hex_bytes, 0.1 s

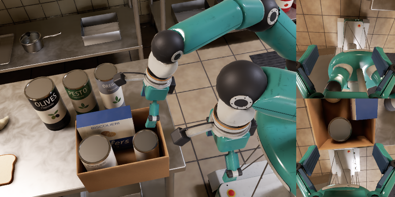R -45 637 452, -26 97 -3, -13 0 99, 96. L 116 554 268, 0 100 0, -18 0 98, 96. Camera 1796, -5 79 61, 100 7 0

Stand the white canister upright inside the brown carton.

done
